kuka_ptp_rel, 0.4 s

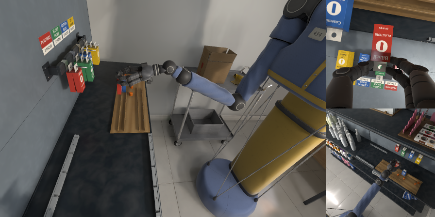R joints 12 -5 8 105 2 -41 -104, 950 -313 175, 96 -12 -26, 10 99 -10, 34, tips 0 -29 177, 15 32 179, -15 24 177. Torso joints 939. Base. Camera 974 444 583, -29 -73 -63, -96 25 14

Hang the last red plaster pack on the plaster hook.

PTP_REL {A1 5.86, A2 -1.95, A3 -7.52, A4 -1.75, A5 11.76, A6 -3.04, A7 -5.77}
GRIP(19.1)
